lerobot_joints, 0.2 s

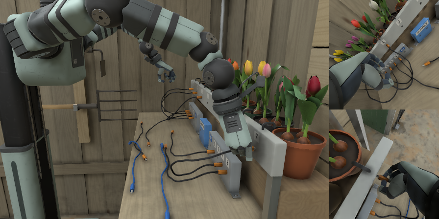R joints 109 35 34 61 45 -18 53, 634 -395 957, 44 45 -78, -9 -84 -54, 0, tips 10 33 89, 15 51 91, 5 37 52, -8 37 47. L joints 132 51 45 126 54 20 -23, 480 239 1032, 0 0 -100, -100 -1 0, 12, tips 14 -22 90, 14 -57 91, 6 -37 63, -8 -34 55. Torso joints 799. Base. Camera 405 -891 1198, 5 96 -26, 100 -6 -1
{"right_j1.pos": 109.0, "right_j2.pos": 35.2, "right_j3.pos": 34.4, "right_j4.pos": 61.5, "right_j5.pos": 44.5, "right_j6.pos": -17.5, "right_j7.pos": 53.4, "right_grip.pos": 0, "right_thumb_x.pos": 10.2, "right_thumb_y.pos": 32.9, "right_thumb_z.pos": 88.8, "right_index_x.pos": 15.1, "right_index_y.pos": 50.8, "right_index_z.pos": 90.8, "right_middle_x.pos": 5.4, "right_middle_y.pos": 37.5, "right_middle_z.pos": 52.4, "right_ring_x.pos": -8.4, "right_ring_y.pos": 36.9, "right_ring_z.pos": 46.6, "left_j1.pos": 132.3, "left_j2.pos": 51.4, "left_j3.pos": 45.3, "left_j4.pos": 125.8, "left_j5.pos": 53.7, "left_j6.pos": 19.9, "left_j7.pos": -23.2, "left_grip.pos": 15, "left_thumb_x.pos": 13.9, "left_thumb_y.pos": -22.3, "left_thumb_z.pos": 90.3, "left_index_x.pos": 14.2, "left_index_y.pos": -57.2, "left_index_z.pos": 91.3, "left_middle_x.pos": 5.6, "left_middle_y.pos": -36.7, "left_middle_z.pos": 62.7, "left_ring_x.pos": -8.3, "left_ring_y.pos": -33.5, "left_ring_z.pos": 55.1, "t1.pos": 798.5, "forward.pos": 0.0, "left.pos": 0.0, "turn_left.pos": 0.0}

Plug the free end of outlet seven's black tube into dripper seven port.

{"right_j1.pos": 108.7, "right_j2.pos": 34.6, "right_j3.pos": 34.4, "right_j4.pos": 60.4, "right_j5.pos": 44.3, "right_j6.pos": -18.1, "right_j7.pos": 53.3, "right_grip.pos": 0, "right_thumb_x.pos": 18.3, "right_thumb_y.pos": 55.7, "right_thumb_z.pos": 71.9, "right_index_x.pos": 21.2, "right_index_y.pos": 26.7, "right_index_z.pos": 71.9, "right_middle_x.pos": 5.4, "right_middle_y.pos": 37.5, "right_middle_z.pos": 52.5, "right_ring_x.pos": -8.4, "right_ring_y.pos": 37.5, "right_ring_z.pos": 45.9, "left_j1.pos": 132.2, "left_j2.pos": 51.4, "left_j3.pos": 45.3, "left_j4.pos": 125.6, "left_j5.pos": 53.6, "left_j6.pos": 19.8, "left_j7.pos": -23.3, "left_grip.pos": 15, "left_thumb_x.pos": 13.8, "left_thumb_y.pos": -22.4, "left_thumb_z.pos": 90.3, "left_index_x.pos": 14.5, "left_index_y.pos": -57.7, "left_index_z.pos": 91.3, "left_middle_x.pos": 5.6, "left_middle_y.pos": -36.7, "left_middle_z.pos": 62.8, "left_ring_x.pos": -8.3, "left_ring_y.pos": -33.8, "left_ring_z.pos": 55.0, "t1.pos": 798.6, "forward.pos": 0.0, "left.pos": 0.0, "turn_left.pos": 0.0}
